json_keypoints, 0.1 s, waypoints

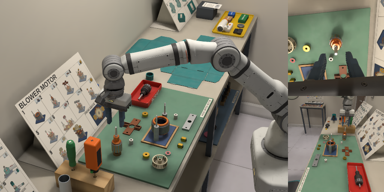R 698 176 163, 0 0 -100, 97 -26 0, 38. Camera 421 1345 1067, 12 -82 -55, -99 -14 0
{"arm": {"points": [697.6, 176.2, 282.8, 669.8, 183.5, 162.7, 725.9, 168.3, 162.9]}}

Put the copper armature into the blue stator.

{"arm": {"points": [698.2, 176.9, 275.5, 669.9, 183.4, 155.5, 726.1, 168.5, 155.5]}}
